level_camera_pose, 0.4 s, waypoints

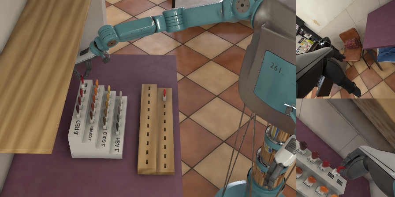R -272 1038 1277, -8 100 0, -100 -8 2, 5, tips 15 37 124, 24 57 126, 6 57 125. L 393 978 740, 0 100 0, 72 0 69, 96, tips 15 12 123, 21 -106 124, 4 -106 125. Base. Camera 1247, 0 67 74, 100 0 0
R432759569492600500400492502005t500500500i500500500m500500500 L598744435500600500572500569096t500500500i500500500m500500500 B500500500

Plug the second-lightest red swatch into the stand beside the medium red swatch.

R432765569492600502401492510000t501518493i498489496m500492496
